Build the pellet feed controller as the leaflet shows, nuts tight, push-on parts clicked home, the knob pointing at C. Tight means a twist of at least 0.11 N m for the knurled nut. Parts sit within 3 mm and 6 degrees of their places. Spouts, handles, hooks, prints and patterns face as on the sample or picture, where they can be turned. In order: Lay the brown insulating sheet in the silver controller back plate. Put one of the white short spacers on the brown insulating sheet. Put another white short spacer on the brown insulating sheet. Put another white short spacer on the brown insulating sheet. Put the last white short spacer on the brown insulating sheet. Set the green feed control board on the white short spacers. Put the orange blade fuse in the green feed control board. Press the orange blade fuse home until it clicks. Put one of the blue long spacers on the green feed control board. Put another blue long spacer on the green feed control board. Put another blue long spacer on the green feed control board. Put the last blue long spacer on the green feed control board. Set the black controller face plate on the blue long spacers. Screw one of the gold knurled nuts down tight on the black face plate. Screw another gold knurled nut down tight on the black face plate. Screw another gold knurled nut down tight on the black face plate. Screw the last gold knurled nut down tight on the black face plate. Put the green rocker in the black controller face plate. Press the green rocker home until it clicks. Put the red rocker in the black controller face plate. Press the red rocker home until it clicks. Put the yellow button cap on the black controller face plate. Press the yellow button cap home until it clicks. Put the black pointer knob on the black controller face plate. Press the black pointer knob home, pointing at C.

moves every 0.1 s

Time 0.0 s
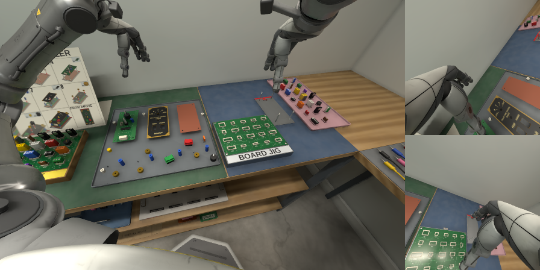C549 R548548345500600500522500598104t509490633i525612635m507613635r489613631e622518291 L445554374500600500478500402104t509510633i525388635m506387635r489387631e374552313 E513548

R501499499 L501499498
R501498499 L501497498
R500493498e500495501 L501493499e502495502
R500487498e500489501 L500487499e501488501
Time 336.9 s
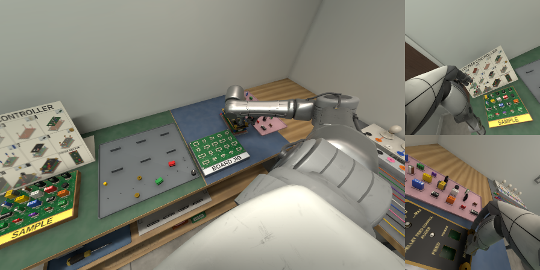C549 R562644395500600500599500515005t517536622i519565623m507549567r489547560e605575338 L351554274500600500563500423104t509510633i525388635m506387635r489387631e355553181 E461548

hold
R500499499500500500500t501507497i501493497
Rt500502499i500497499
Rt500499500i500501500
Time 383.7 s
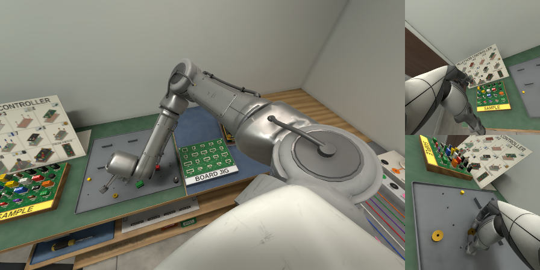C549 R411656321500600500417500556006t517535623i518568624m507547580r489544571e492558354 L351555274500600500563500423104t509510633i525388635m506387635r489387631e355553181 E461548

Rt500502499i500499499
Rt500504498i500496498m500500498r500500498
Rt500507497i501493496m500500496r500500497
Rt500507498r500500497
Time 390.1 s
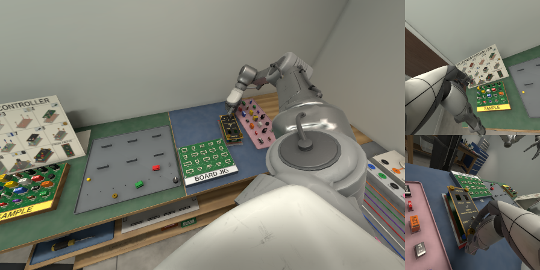C549 R545644415500600500433500425005t517536622i519566623m507548568r489546560e570556362 L351554274500600500563500423104t509510633i525388635m506387635r489387631e355553181 E461548

R501501498t499507498
R500501498t499506498
Rt499506498
Rt499506498
Rt499507498
Rt499507498
R500500499501512500500t499509497i501491496
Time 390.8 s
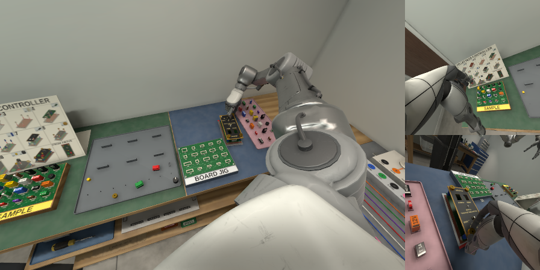C549 R545644415500600500433500425005t517536622i519566623m507548568r489546560e570556362 L351554274500600500563500423104t509510633i525388635m506387635r489387631e355553181 E461548

R501500499501533500500t499509497i501490496
R503499499500548500500t499509497
R503499498500553500500t499509497
R503499498500554501500t499509497
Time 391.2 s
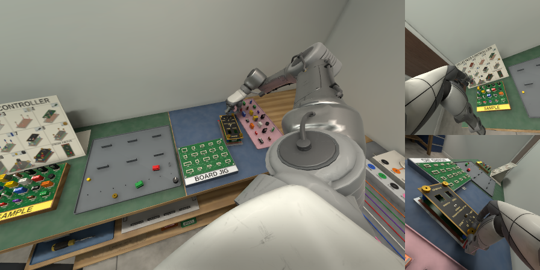C549 R545644416501600500403501477004t517536622i518566623m507548568r489546560e586547356 L351554274500600500563500423104t509510633i525388635m506387635r489387631e354553181 E461548

R502499498501555501500t499509498
R501499497501554501500t499509498
R500498497501554501500t499509497
R500500497501553500500t499510497
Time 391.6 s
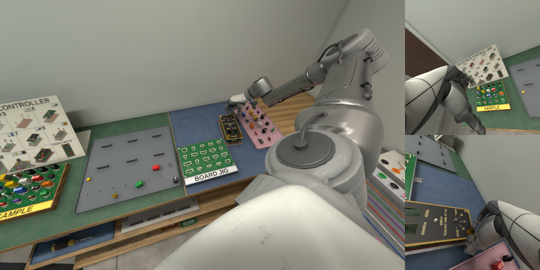C549 R545644416500600500416500554005t517536622i519565623m507548568r489546560e600538346 L350554274500600500563500423104t509510633i525388635m506387635r489387631e354553181 E461548

R500500496500553500500t499511496
R500499496500552500500t499511497
R499499496501553499500t499510497
R498499497501554499500t499510497
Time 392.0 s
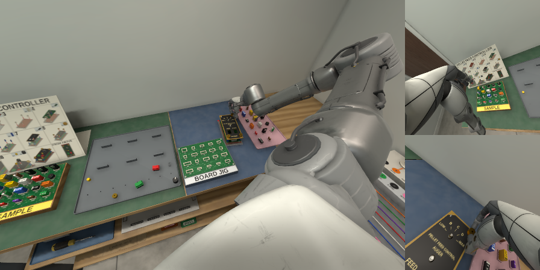C549 R546644415500600499478501597004t517536622i519566623m507548568r489546560e604540343 L350554274500600500563500423104t509510633i525388635m506387635r489387631e354553181 E461548

R498499497500554500500t499510497e481514517
R498499498500553499500t499510497
R497499498500553498500t499510497
R497499498500554499500t499511496
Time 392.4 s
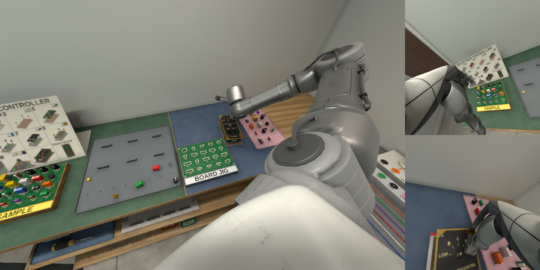C549 R546644415499600500554501584005t517536622i519565623m507548568r489546560e596547350 L350555274500600500563500423104t509510633i525388635m506387635r489387631e354553181 E461548

R498499499500554499500t499510497e463521523
R498499499500554498500t499510497
R498499500499554498500t499511497
R498499500499544499500t499511496
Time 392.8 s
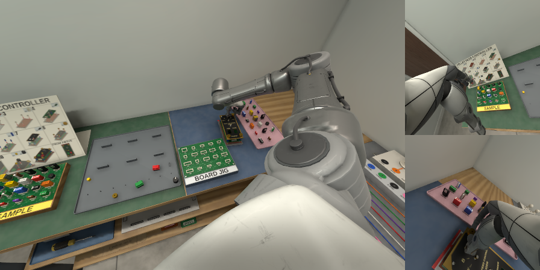C549 R545644415499600500598501520005t517536622i519565623m507548568r489546560e582554358 L351554274500600500563500423104t509510633i525388635m506387635r489387631e355553181 E461548

R499499500499523499500t499511496
Rt499510497
Rt499510497
Rt499510497
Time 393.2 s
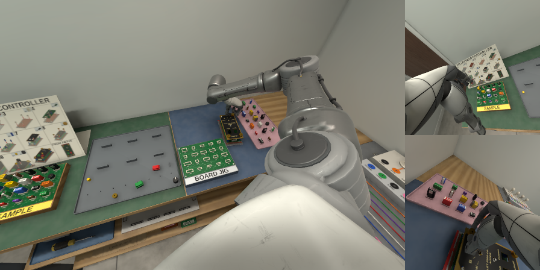C549 R545644414500600499600500500005t517536622i518566623m507548568r489546560e578557359 L351554274500600500563500423104t509510633i525388635m506387635r489387631e355553181 E461548

Rt499506498i501495498
Rt500501500i500499500
Rt500499500i500501500
hold
Rt500499499i500500499
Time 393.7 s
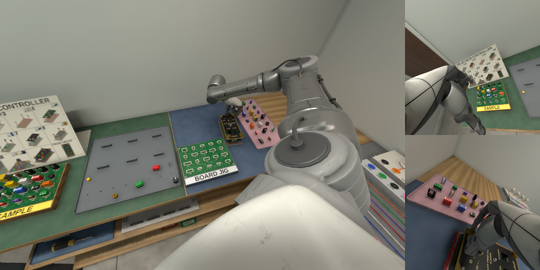C549 R545644414500600499600500500007t517534622i518568623m507548568r489546560e578557359 L351554274500600500563500423104t509510633i525388635m506387635r489387631e355553181 E461548

Rt500499500i500501500
Rt499495500i499504500
Rt499495500i499505500m500499505r500498505
Rm500498508r500497507
Ri500501500m500498508r500497507
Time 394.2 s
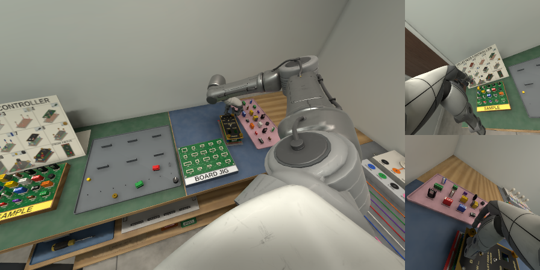C549 R545644414500600499600500500014t516530622i518573623m507547574r489544565e578557359 L351554274500600500563500423104t509510633i525388635m506387635r489387631e355553181 E461548

R501499499501490500500m499500507r500499506
R501498499501470500500m499501505r500500504e515488494
R502498499500454500500
R501497498500448501500r500500502
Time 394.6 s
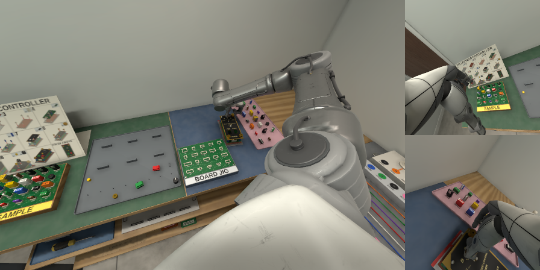C549 R546644415501600499588500547014t516529622i518573623m506547579r489543570e585553356 L351555274500600500563500423104t509510633i525388635m506387635r489387631e355553180 E461548

R501499498500447501500r500500501
R501499499500447501500
R501499499500447501500
R500499499500447501500
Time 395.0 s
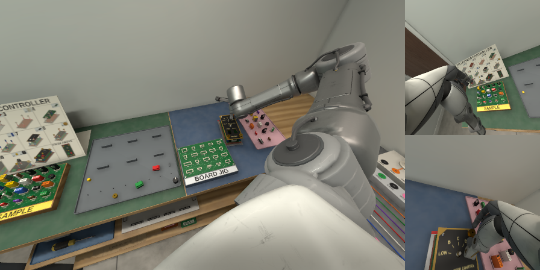C549 R545644415501600499530500595014t516529622i518573623m506547580r489543571e598546348 L351555274500600500563500423104t509510633i525388635m506387635r489387631e354553181 E461548

R500499498500446501500
R501498498500446502500
R502498499500451502500
R502498499500459502500
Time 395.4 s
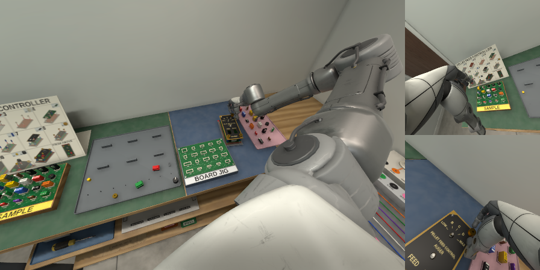C549 R545644415501600499457501590014t516529622i518573623m506547580r489543571e605540342 L350555274500600500563500423104t509510633i525388635m506387635r489387631e354553181 E461548

R501499500500465502500
R500499500500467501500
R499497501501467501500e481491514
R499496501501465501500
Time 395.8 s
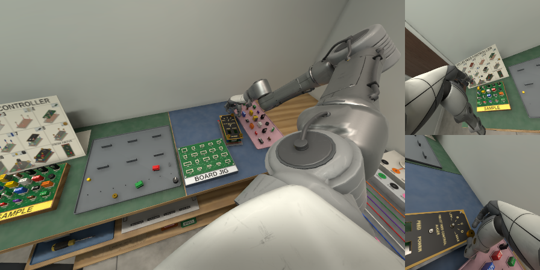C549 R545644415500600501419500558014t516529622i518573623m506547580r489543571e601536345 L351555274500600500563500423104t509510633i525388635m506387635r489387631e355553181 E461548

R502500497499462500500
R501499499499456500500
R501500499499450500500
R500500499499448500500
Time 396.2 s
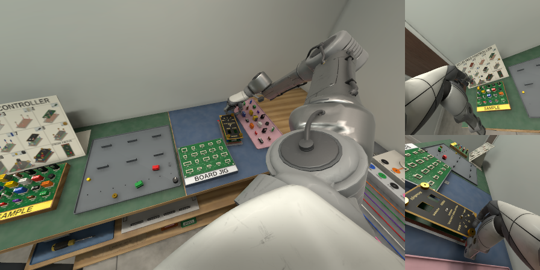C549 R546644415500600501400500494014t516529622i518573623m506547580r489543571e591540352 L350554274500600500563500423104t509510633i525388635m506387635r489387631e354553181 E461548

R499500499499448499500
R499500498499448499500
R499499498499447499500
R499499497500447499500
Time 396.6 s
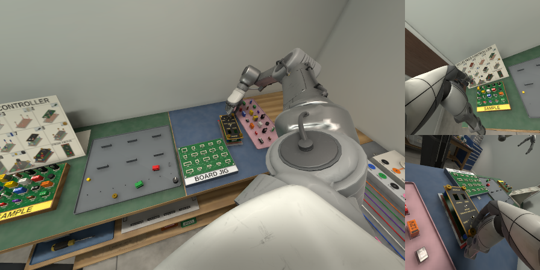C549 R546643415499600501434500425014t516529622i518573623m506547580r489543571e574553361 L351554274500600500563500423104t509510633i525388635m506387635r489387631e354553181 E461548

R498499497499454499500
R499499497499474498500
hold
R501500497500499499500
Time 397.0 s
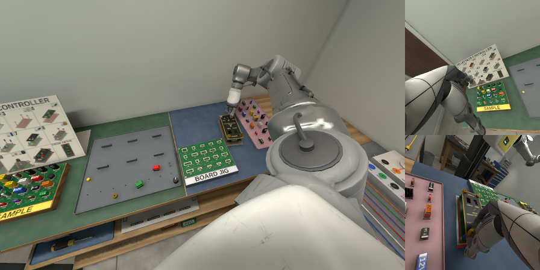C549 R545643415500600500461500408014t516529622i518573623m506547580r489543571e564559364 L351554274500600500563500423104t509510633i525388635m506387635r489387631e355553180 E461548

hold
hold
hold
hold
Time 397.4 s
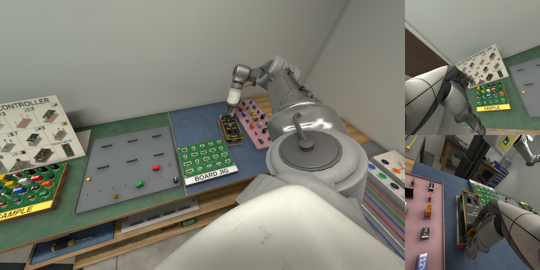C549 R545644415500600500461500408014t516529622i518573623m506547580r489543571e563559364 L351554274500600500563500423104t509510633i525388635m506387635r489387631e355553181 E461548

R499499497
R499498496
R499498496
hold
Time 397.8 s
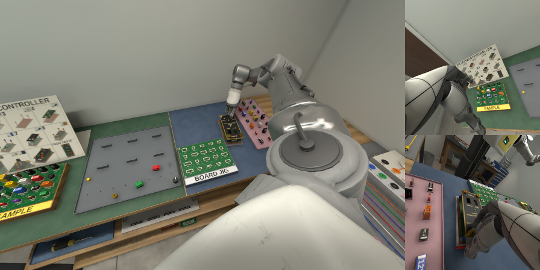C549 R545644414500600500461500408014t516529622i518573623m506547580r489543571e564558364 L351554274500600500563500423104t509510633i525388635m506387635r489387631e355553181 E461548

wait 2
Rt500503500i500497500
R500499499t501505500i501495500
hold
Rt501505500i501495500
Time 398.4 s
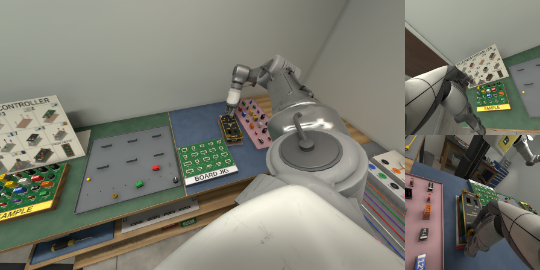C549 R545644415500600500461500408009t517533622i519569624m506547580r489543571e563559364 L351554274500600500563500423104t509510633i525388635m506387635r489387631e355553181 E461548

R500498498t500499500i500495500
R500498498500504500500t500499500i500495500
R500498498500522500500i500495500
R501499499500541500500t500505499i500497498
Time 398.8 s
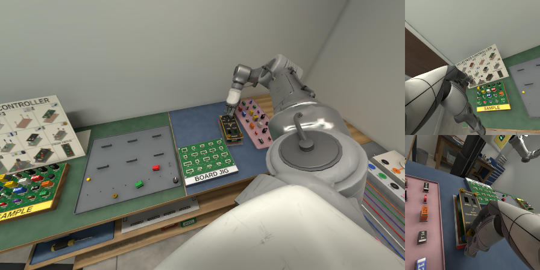C549 R545644414500600500449500414008t517532622i519565624m506547580r489543571e567557363 L351554274500600500563500423104t509510633i525388635m506387635r489387631e355553180 E461548

R503499499500551500500t501510498i501494497m500500497r500500497
R503498499501553501500t501513496i501491495
R502498498501553501500t501511497m500500496r500500497
R501498498501553501500t501511496i502489495m500500497r500500497e540472478
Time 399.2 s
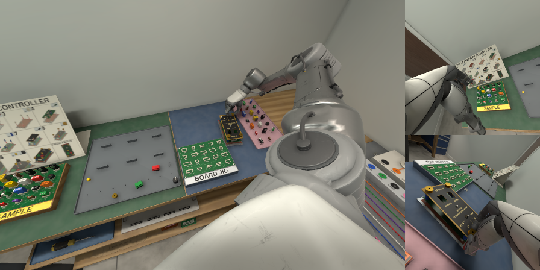C549 R545644415501600499404501472005t517535622i519565623m506547577r489543568e585547356 L351554274500600500563500423104t509510633i525388635m506387635r489387631e354553180 E461548

R500497498501554501500t501510497m500500497r500500497
R500498497501554501500t501510497m500500497r500500497
R500498497501553501500t501511497m500500497r500501497
R500498497501553500500t501511497m500500497r500501497
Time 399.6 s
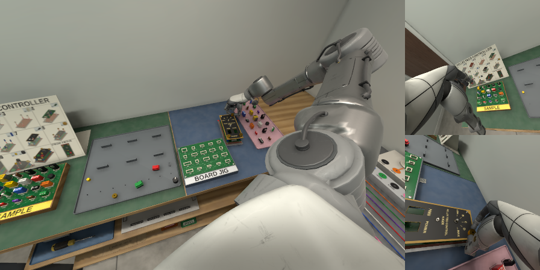C549 R545644415500600499413500549005t517535622i519564623m507547573r489543565e599537346 L351554274500600500563500423104t509510633i525388635m506387635r489387631e354553181 E461548

R500498496501553499500t501511497m500500497r500501497
R500498496501553499500t501511497m500500497
R500498497501553500500t501510497i502490496r500501498
R500498497501553500500t500509497m500501498
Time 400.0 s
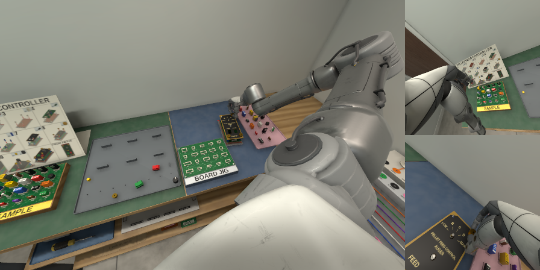C549 R545644415499600499473501596004t517536622i519565624m507547569r489545562e604539342 L351554274500600500563500423104t509510633i525388635m506387635r489387631e354553181 E461548

R500498497501553499500t500509496r500501499
R499498497500553499500t500509497i501489495r500502499e476517520
R499499497500553499500t500509497
R499498497500553498500t500509497
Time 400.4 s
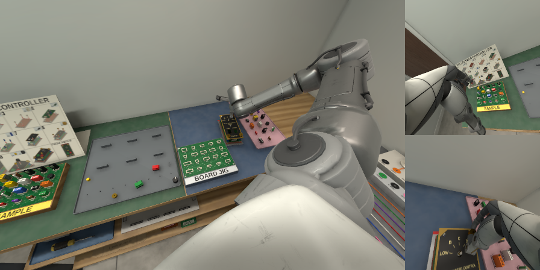C549 R545643415498600500549501587004t517536622i519565624m507548568r489547560e597545349 L351554274500600500563500423104t509510633i525388635m506387635r489387631e354553181 E461548

R499498497500553498500t500509497
R499498498500553498500t500509497e461519522
R500498498499553499500t500509497
R499498497499549499500t500509497
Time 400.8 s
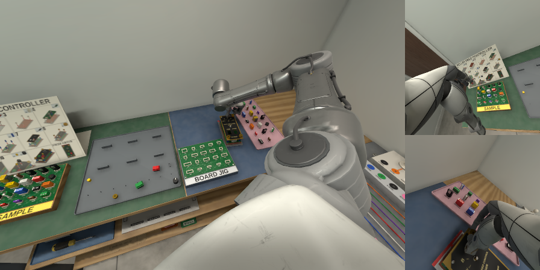C549 R545645415499600500596501528004t517536622i518565624m507548568r489547560e583554357 L351555274500600500563500423104t509510633i525388635m506387635r489387631e355554180 E461548

R499499497499531499500t500510497i502489495
Rt500509496
R500498497500502499500t500509496
Rt500509496
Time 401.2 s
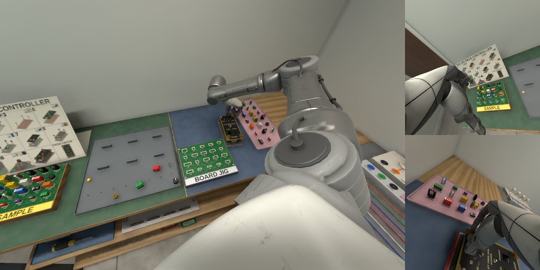C549 R545645414500600500600500500005t517536622i519565624m507548568r489547560e578557359 L351555274500600500563500423104t509510633i525388635m506387635r489387631e355553180 E461548

Rt500510497
Rt500507498i502492497
Rt500502499i501497499
Rt500499500i499500500
Ri499501500
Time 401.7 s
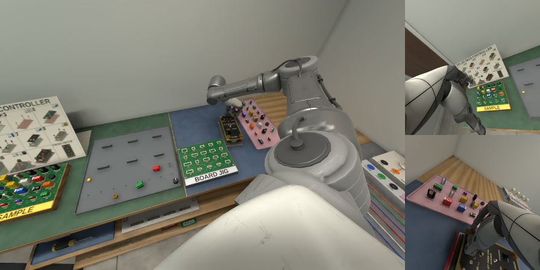C549 R545645414500600500600500500006t517534622i518566624m507548568r489547560e578557359 L351555274500600500563500423104t509510633i525388635m506387635r489387631e355554180 E461548

Rt500499500
Rt500499500i500501500
Rt500497499i500502499
Rt499495500i499505499m500499503r500498503
Rt499496500i499506499m500499507r500497507
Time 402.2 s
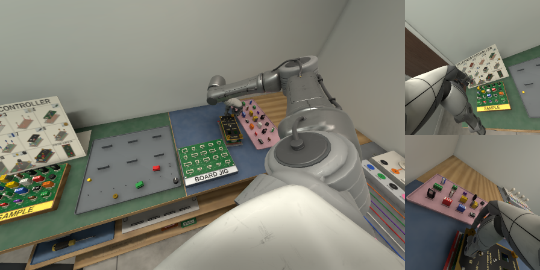C549 R545645414500600500600500500011t517532622i518569624m507548568r489547560e578557359 L351555274500600500563500423104t509510633i525388635m506387635r489387631e355554180 E461548

Ri500503500m500498508r500497507
R500499499500497500500m500499508r500498507
R501499499500478500500i500499500m500500505r500499505
R501499498500459500500m500501504
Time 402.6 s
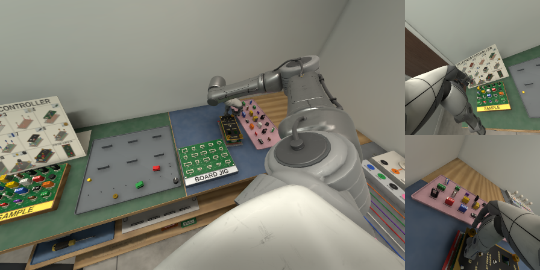C549 R545645414500600499599500513014t516529622i518572624m507546578r489543569e580556358 L351556274500600500563500423104t509510633i525388635m506387635r489387631e355554180 E461548

R501498497501449501500
R501498497501447501500
R500499498500447501500e531481482
R500499499500447501500
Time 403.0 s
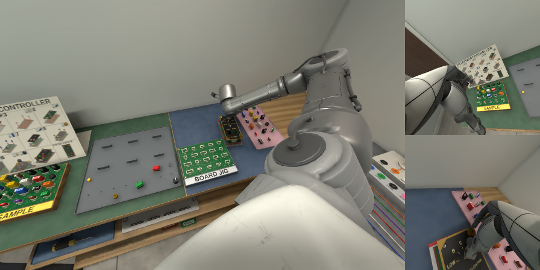C549 R545645414501600500563500578014t516529622i518572623m507547580r489543571e593549352 L351555274500600500563500423104t509510633i525388635m506387635r489387631e354554181 E461548

R500499499500446501500
R501499499501447501500
R501498499501447501500
R501498498500447501500
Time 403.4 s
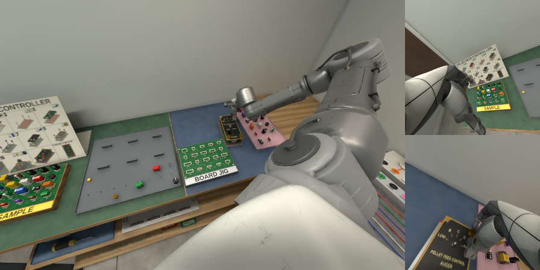C549 R545645414501600500489500599014t516529622i518572623m507547580r489543571e603542344 L351555274500600500563500423104t509510633i525388635m506387635r489387631e354554181 E461548

R501499498499449501500
R501498500500450502500
R499497501500450502500e484495513
R499497501500449502500
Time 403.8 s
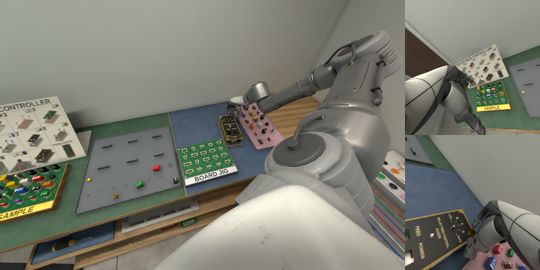C549 R545645415500600501424499565014t516529622i518572623m507547580r489543571e602538344 L350555274500600500563500423104t509510633i525388635m506387635r489387631e354554181 E461548

R502500497499447500500e476513520
R502499498499447500500
R500498500499447500500
R500499499499447500500
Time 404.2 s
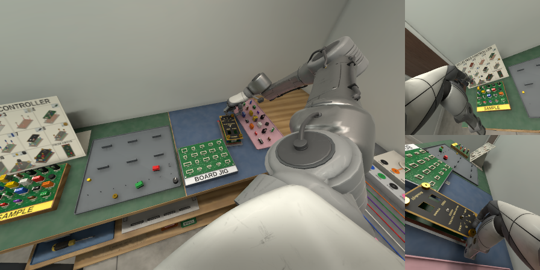C549 R545645415500600501400500493014t516529622i518572623m507547580r489543571e591545352 L350555274500600500563500423104t509510633i525388635m506387635r489387631e354553181 E461548

R499498499499447500500e451530526
R498498499499447499500
R497498498500447499500
R498498497500448499500
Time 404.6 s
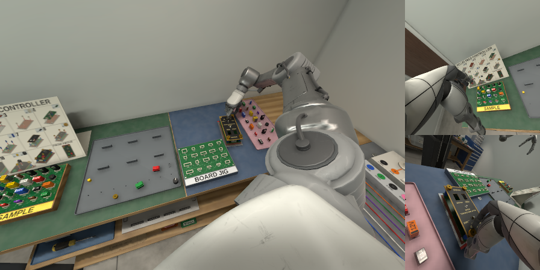C549 R545646414499600501434500425014t516529622i518572623m507547580r489543571e573557361 L351556274500600500563500423104t509510633i525388635m506387635r489387631e355554180 E461548

R499497498499464499500
R498497498
hold
hold
